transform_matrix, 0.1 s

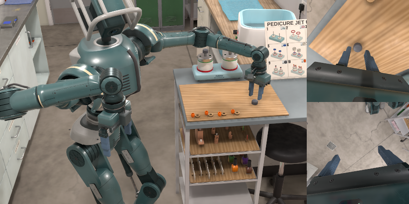R 299 -376 291, 0 0 -100, 0 100 0, 110. L 518 444 54, -1 0 -100, -93 37 0, 39. Base. Camera 873 -1181 1040, -41 74 -53, 89 46 -4
right matrix: -1.000 0.000 0.000 0.299 0.000 1.000 -0.003 -0.376 0.000 -0.003 -1.000 0.291; gripper: 0.110
left matrix: -0.370 -0.929 -0.006 0.518 -0.929 0.370 -0.002 0.444 0.004 0.004 -1.000 0.054; gripper: 0.039
base: 0.000 0.000 0.000

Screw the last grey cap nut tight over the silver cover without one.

left matrix: -0.371 -0.929 -0.005 0.518 -0.929 0.371 -0.002 0.445 0.004 0.004 -1.000 0.040
